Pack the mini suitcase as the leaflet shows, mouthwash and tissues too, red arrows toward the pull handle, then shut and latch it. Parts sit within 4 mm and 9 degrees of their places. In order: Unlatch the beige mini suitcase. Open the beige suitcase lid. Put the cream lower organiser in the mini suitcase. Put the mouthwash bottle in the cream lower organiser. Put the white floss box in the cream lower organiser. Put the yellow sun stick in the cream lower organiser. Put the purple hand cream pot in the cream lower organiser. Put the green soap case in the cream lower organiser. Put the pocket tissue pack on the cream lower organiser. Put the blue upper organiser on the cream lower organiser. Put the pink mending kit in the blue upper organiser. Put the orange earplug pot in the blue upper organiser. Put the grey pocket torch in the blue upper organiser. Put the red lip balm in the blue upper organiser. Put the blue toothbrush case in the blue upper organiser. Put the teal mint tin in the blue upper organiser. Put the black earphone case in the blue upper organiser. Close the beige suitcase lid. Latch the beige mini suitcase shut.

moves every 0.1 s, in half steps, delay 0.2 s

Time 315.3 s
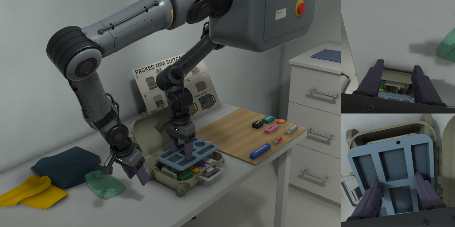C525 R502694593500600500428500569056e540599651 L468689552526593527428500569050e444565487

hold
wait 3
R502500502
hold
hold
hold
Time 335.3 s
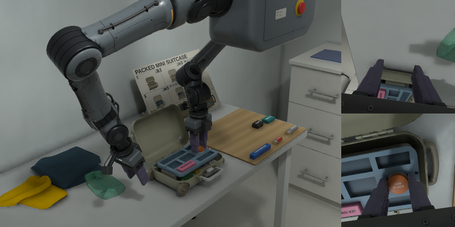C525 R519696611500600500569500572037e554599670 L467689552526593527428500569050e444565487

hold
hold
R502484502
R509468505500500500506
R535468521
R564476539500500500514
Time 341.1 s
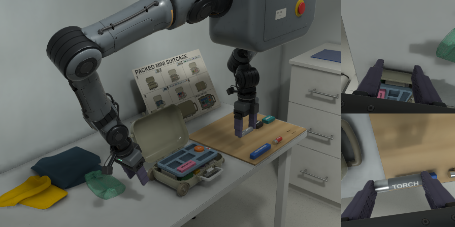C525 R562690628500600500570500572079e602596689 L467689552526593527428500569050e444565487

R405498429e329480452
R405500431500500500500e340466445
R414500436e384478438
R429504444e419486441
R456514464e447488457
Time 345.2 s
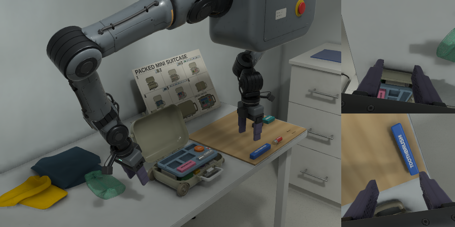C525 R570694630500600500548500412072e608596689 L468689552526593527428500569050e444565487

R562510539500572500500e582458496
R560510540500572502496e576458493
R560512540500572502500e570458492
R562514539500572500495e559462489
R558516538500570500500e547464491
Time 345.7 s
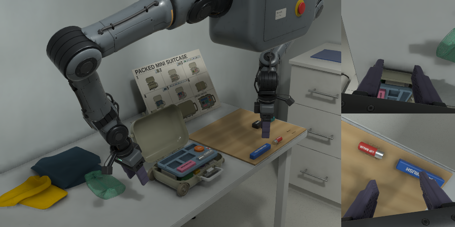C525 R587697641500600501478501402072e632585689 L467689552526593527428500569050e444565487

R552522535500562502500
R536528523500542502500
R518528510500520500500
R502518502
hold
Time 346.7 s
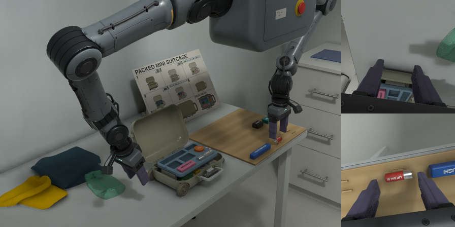C525 R601705650500600501430500429067e643579686 L468689552526593527428500569050e444565487

R502524500
R500522500498500500477
R500514500
R500508500
hold
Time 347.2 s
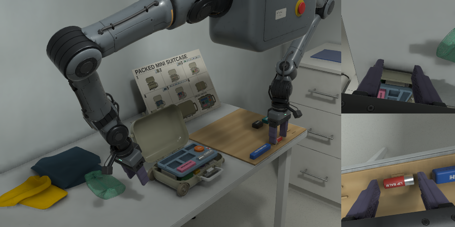C525 R601710650500600500430500429067e641582685 L467689552526593527428500569050e444565487

hold
hold
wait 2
R500482500500500500504
R498462500
R488442498
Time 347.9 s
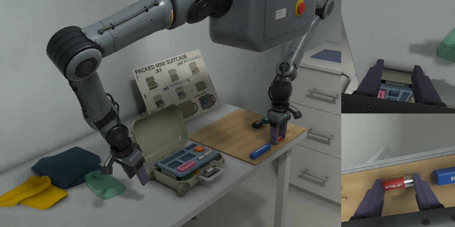C525 R601711650500600500430500429051e641583685 L467689552526593527428500569050e444565487

R470434490
R436450477
R404470464500500498500e436548516
R389480458e409568513
R387484460e398572505
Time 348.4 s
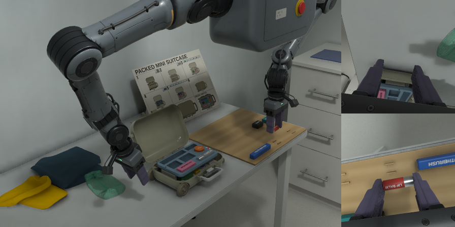C525 R594697647499600500430499429051e642578687 L468689552526593527428500569050e444565487

R389484460e388572496
R387482460e381568487
R387484460e376560480
R389484460e373548472
R389486460502498500500e374536468
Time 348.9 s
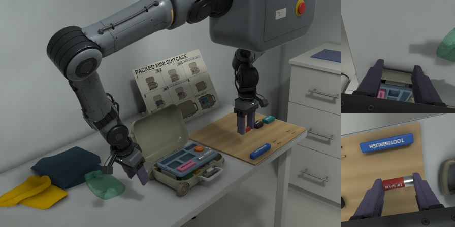C525 R563691636500600500430500429051e614597687 L468689552526593527428500569050e444565487

R389490460e364514472
R389494460e364496472
R389496462e372484468
R399498462e397488461
R414504468e425496457
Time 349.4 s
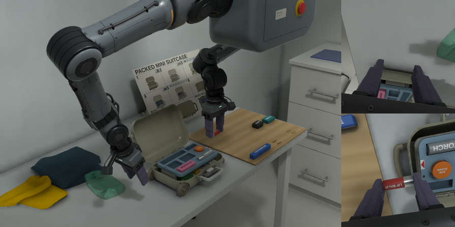C525 R531688625500600500431500428051e578604679 L467689552526593527428500569050e444565487

R444514478
R472522490
R492516497
R498506500
hold
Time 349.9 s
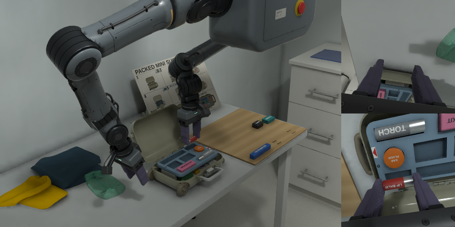C525 R512691618500600500431501428051e559603670 L467689552526593527428500569050e444565487

hold
R504508499500502500500
R504516501
R502518502500502500500
R500516500
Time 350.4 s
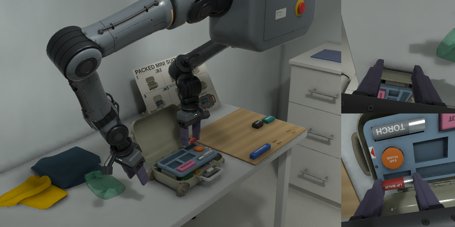C525 R512692618500600500430500428051e560603670 L467689552526593527428500569050e444565487

R500516498
R500512500498500500510
R500506500498500500505
R500502502500500500500
hold
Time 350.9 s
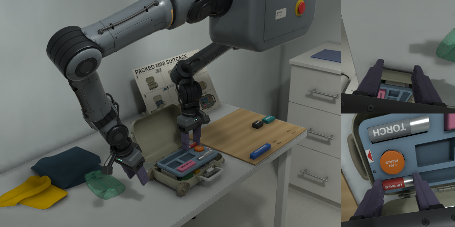C525 R512697618500600500430500429051e561605669 L467689552526593527428500569050e444565487

hold
hold
hold
hold
R502482500
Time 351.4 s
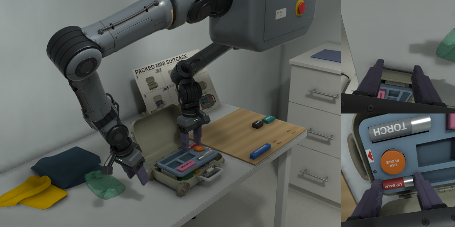C525 R512697618500600500430500429056e561605669 L467689552526593527428500569050e444565487

R508466501500494500497
R537466507500474500500
R570474512500454500500
R595486516500440500500e546482550
R606498517500432500491e554480551
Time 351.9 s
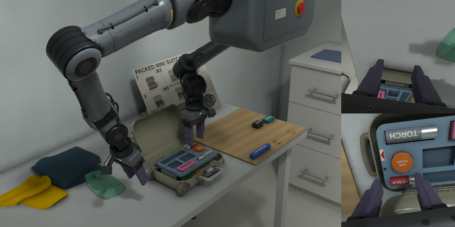C525 R518691618500600500440499420053e563603672 L467689552526593527428500569050e444565487

R608506516500428498500e561482546
R610510516500428498497e565480541
R608516516500428500500e566478539
R606522517500428500500e566476535
R606524517500428500500e564472533
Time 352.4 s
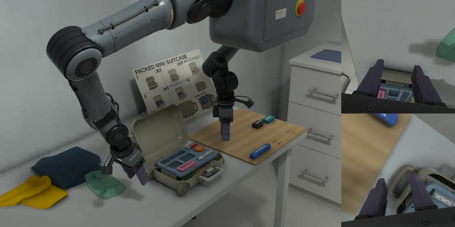C525 R547691623500600500503500400041e579598685 L467689552526593527428500569050e444565487

R606526517500428500496e563470529
R595530516498434500500e578480519
R581532512498446500500e586492506
R552532507500466500500e566506494
R521530503500484500500e539512488
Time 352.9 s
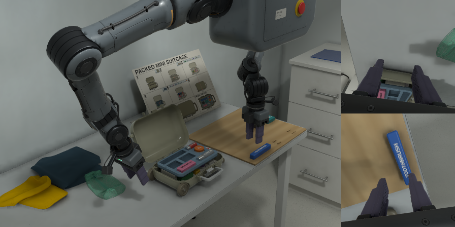C525 R575699628500600500563500422037e597591693 L468689552526593527428500569050e444565487

R502520502500494500500e517508493
hold
hold
hold
R500510498
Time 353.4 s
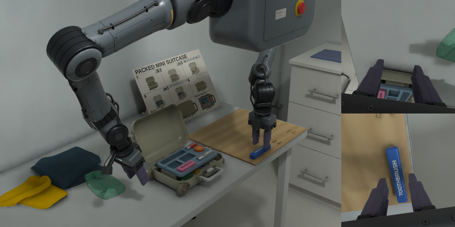C525 R580704629500600500571500430037e607593692 L467689552526593527428500569050e444565487

R498522498500500502500e509512491
R498526498e514514488
R502522500500500500477e511512490
R498514502
R500508500
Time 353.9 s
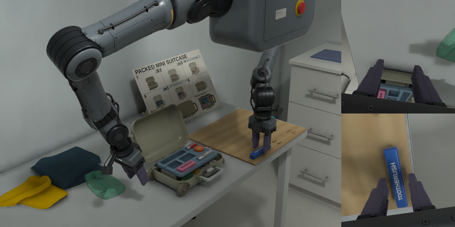C525 R580709628500600500571500430037e609595690 L468689552526593527428500569050e444565487

hold
hold
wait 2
R500484500500500500504
R500464500
R492444499
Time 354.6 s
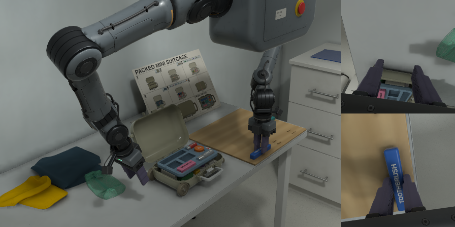C525 R580710628500600500571500430021e609596689 L467689552526593527428500569050e444565487

R479432493
R449436483e464508499
R417446472e419530486
R396458467e391542474
R392470465e379540463
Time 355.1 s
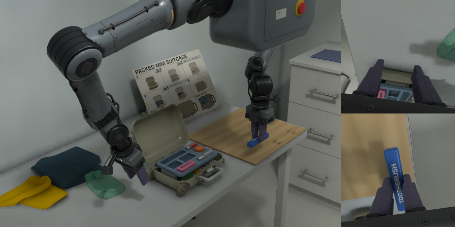C525 R574695627499600500571500430021e609594691 L468689552526593527428500569050e444565487

R391482463e371526460
R389490462e353494463
R387496462e351470463
R388498464e370466456
R390498464e400480450
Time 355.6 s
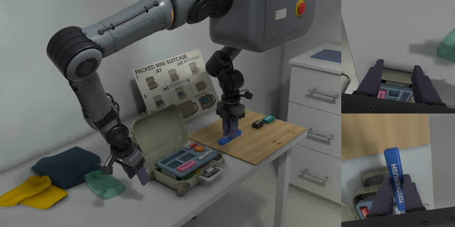C525 R545688617500600500571500430021e575600682 L468689552526593527428500569050e444565487

R391498463e421492443
R389498462e432496437
R391500463e436492435
R402502468
R417506474
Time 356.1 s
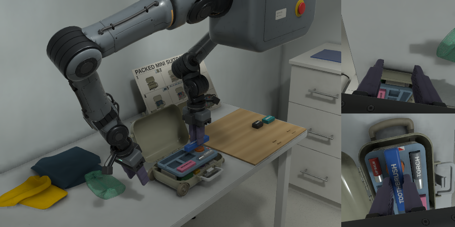C525 R514687606500600500571500430021e547595667 L468689552526593527428500569050e444565487

R447516482
R476522491
R494516499
hold
hold
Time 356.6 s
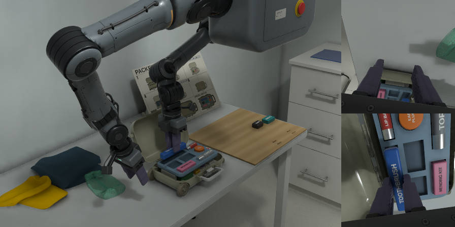C525 R495691600500600500572500430021e537594654 L467689552526593527428500569050e444565487

R500500500
R500502500
R500508502
R498516502500498500500
R500518502
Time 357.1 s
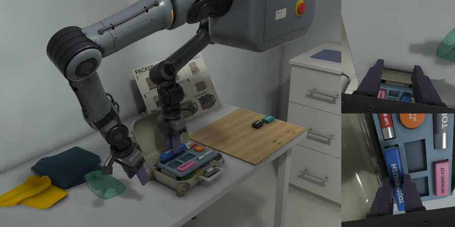C525 R495692600500600500571500430021e537594654 L467689552526593527428500569050e444565487

R500516500
R500514500
R500512498500500500510
R500506500500500500505
R500500500
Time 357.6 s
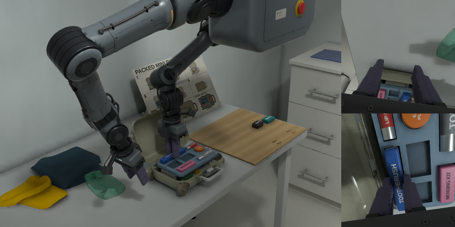C525 R495696601500600500572500431021e538596652 L468689552526593527428500569050e444565487

hold
hold
hold
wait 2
R502484502
R507468507500498500505
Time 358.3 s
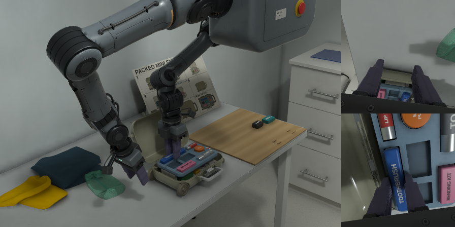C525 R495697600500600500572500431026e538596652 L467689552526593527428500569050e444565487

R529468530500488500500
R556478552500476498511
R577490571500468498500e543478585
R587498580500464500516e556474591
R591500586500462500500e568474589
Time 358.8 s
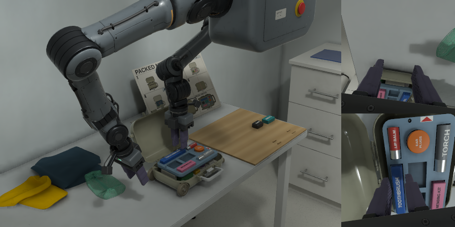C525 R503690609500600500580500440034e541593662 L467689552526593527428500569050e444565487

R593500585500462498505e573470584
R591502586500462500500e578468577
R591504586500462500504e584464573
R593508585500462498500e588462564
R591510584500462500503e591460555
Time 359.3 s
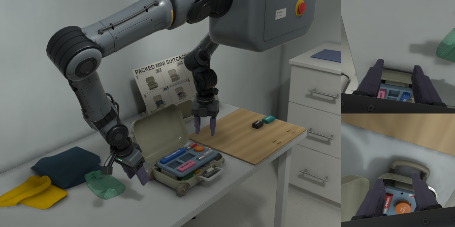C525 R529690632500600500596500473052e560585686 L467689552526593527428500569050e444565487

R589512582500462500500e612472546
R589512584500462500503e634486533
R591512586500462500500e643484521
R593514585500460500504e633480509
R591514584500460500500e625478498
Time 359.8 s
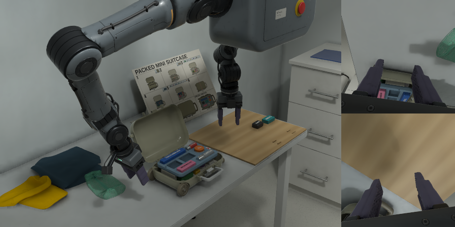C525 R554693656500600500600500510058e590577700 L467689552526593527428500569050e444565487

R591512584500460500503e612472492
R591512584500460500500e597466488
R589512584500462500504e586472481
R589514584500462500500
R589514584500462500500
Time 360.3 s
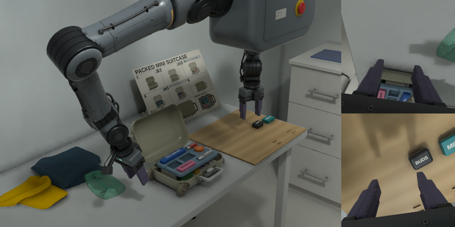C525 R580696680500600500589500546069e623570700 L468689552526593527428500569050e444565487

R578516573500466500500e544486483
R561518560500472500500
R539526535500484500500
R516528516500492500503
R503518504
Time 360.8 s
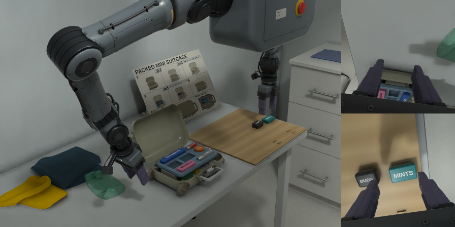C525 R601701699500600500571500570069e637565695 L468689552526593527428500569050e444565487

R500506500
hold
hold
hold
hold
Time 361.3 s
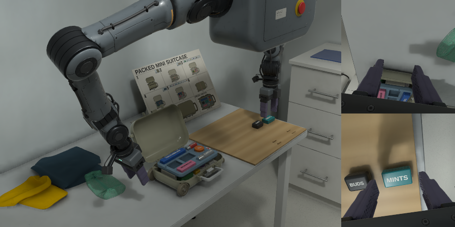C525 R602705700500600500569500572072e635567695 L468689552526593527428500569050e444565487

hold
R500512498
R499522496500502500500
R499524496
R500522500502500500477
R500516500
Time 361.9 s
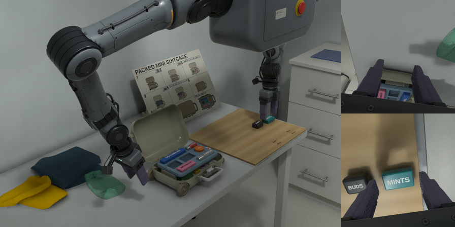C525 R602708700500600500570500571072e634569695 L467689552526593527428500569050e444565487

R500508500
hold
hold
R500500500
hold
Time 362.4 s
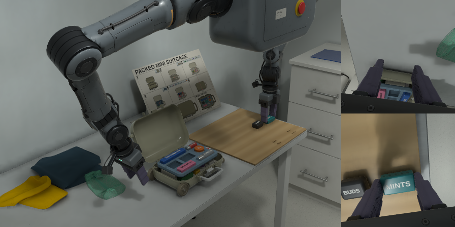C525 R602711700500600501570499572055e632572695 L468689552526593527428500569050e444565487

R500500500500500500493
R500500500500500500504
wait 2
R500482500
R498460498
R491442491
R478436475
R452454448
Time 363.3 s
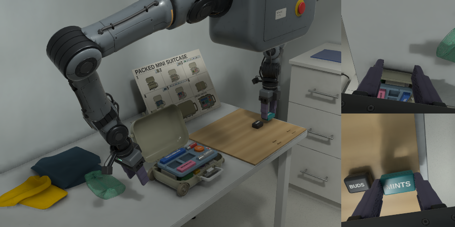C525 R601705699500600501570499572055e635569695 L468689552526593527428500569050e444565487

R428476424498500500500
R414486412e452522517
R416488411e440528519
R418488413e432534516
R418488411e423538513
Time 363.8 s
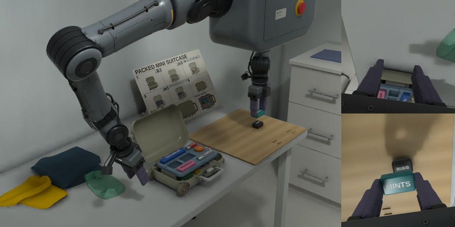C525 R584695681500600500570500572055e633567696 L467689552526593527428500569050e444565487

R416488411
R416488411
R418488413
R418488413
R418488413e381542477
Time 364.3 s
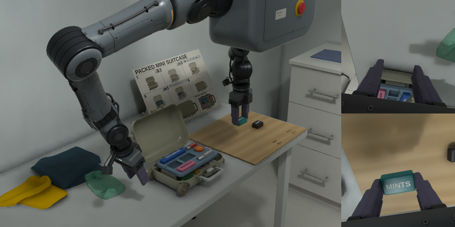C525 R561692657500600500570500572055e611578699 L467689552526593527428500569050e444565487

R416490413
R416492413
R418492411
R416494411
R416498411
